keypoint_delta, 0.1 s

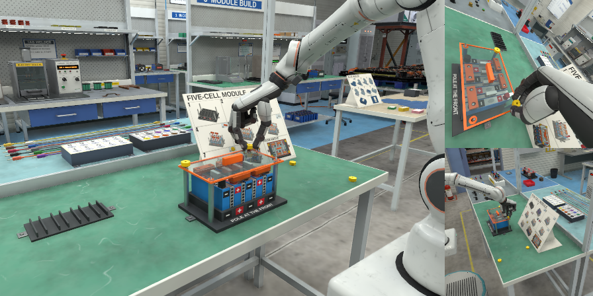R 87 286 978, 0 100 0, -100 0 10, 14, tips 23 47 176, 33 82 178, 9 82 178, -15 61 80, -31 59 72. Base. Camera 438, 0 30 95, 100 -1 0

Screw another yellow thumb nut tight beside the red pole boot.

R500502501487500500514500498t500529490i498485495m499485493r500500500l501499500 B500500500
